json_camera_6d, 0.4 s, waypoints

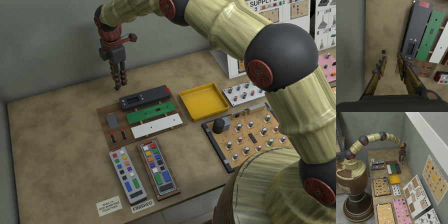R -194 -128 1161, -2 60 80, 58 66 -49, 34. Base. Camera 957, 2 -60 -80
{"arm": {"position": [-0.194, -0.128, 1.161], "rotation": [0.817, -0.450, 0.360, 0.576, 0.658, -0.485], "gripper": 0.034}, "base": [0.000, 0.000, 0.000]}

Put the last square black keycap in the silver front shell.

{"arm": {"position": [-0.212, -0.129, 1.214], "rotation": [0.806, -0.462, 0.371, 0.592, 0.656, -0.468], "gripper": 0.034}, "base": [0.000, 0.000, 0.000]}
